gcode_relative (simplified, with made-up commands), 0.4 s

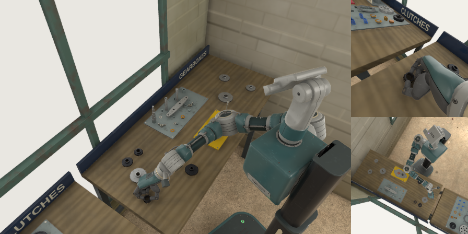R 322 406 5, -26 22 -94, 65 76 0, 13, tips 18 27 107, 18 65 108, 6 44 68, -9 40 61, -21 39 55. Base. Camera -183 626 1091, 55 -40 -73, -59 -81 0

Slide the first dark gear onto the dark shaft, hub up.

G91 G1 X2.6 Y-8.1 Z21.6 A0.0 B0.0 C0.0 S0.0
M100 (middle) 0.0 0.1 -4.2
M100 (ring) -0.5 0.4 -2.5
M100 (little) -0.5 0.8 -2.2
